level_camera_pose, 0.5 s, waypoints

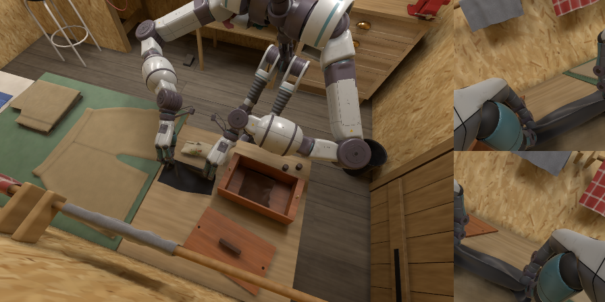R -226 841 418, 6 90 -42, -29 -39 -87, 0, tips 17 55 150, 32 63 154, 5 70 154. L -57 841 361, -29 91 -30, 28 38 88, 0, tips 22 -54 151, 30 -72 154, 6 -68 152. Camera 1690, 2 88 48, 100 -2 0
R443710354506590458471461413000t500500500i500500500m500500500 L486710340471591470528538588000t500500500i500500500m500500500

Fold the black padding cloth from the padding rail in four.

R441700352506590457471461413000t508527487i496481490m501491495 L483700338471591470528538588000t503474487i499521491m501504497
